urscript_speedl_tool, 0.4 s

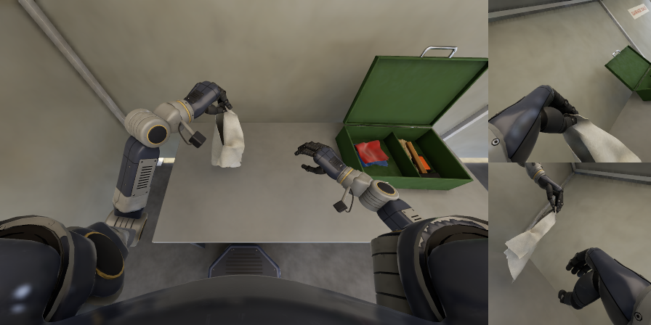R 210 492 330, -45 71 54, -45 -71 55, 43, tips 15 18 124, 21 76 125, 4 76 125, -12 76 122, -28 78 109. L -57 329 419, 42 73 53, -45 68 -58, 0, tips 16 -41 125, 25 -50 126, 4 -49 126, -12 -47 122, -28 -49 109. Base. Head 0 57. Camera 803, 0 84 54, 100 0 0

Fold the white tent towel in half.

speedl(in_tool([0.000, 0.000, 0.000, 0.00, 0.00, 0.00]), a=5) # right
rq_move(142) # right
set_thumb([0.000, 0.000, 0.000]) # right
set_index([0.000, 0.000, 0.000]) # right
set_middle([0.000, 0.000, 0.000]) # right
set_ring([0.000, 0.000, 0.000]) # right
set_little([0.000, 0.000, 0.000]) # right
speedl(in_tool([0.015, 0.008, -0.005, -0.03, 0.28, 0.31]), a=5) # left
rq_move(255) # left
set_thumb([0.000, 0.000, 0.000]) # left
set_index([0.000, 0.000, 0.000]) # left
set_middle([0.000, 0.000, 0.000]) # left
set_ring([0.000, 0.000, 0.000]) # left
set_little([0.000, 0.000, 0.000]) # left
set_base([0.000, 0.000, 0.000])
set_head([0.00, 0.00])
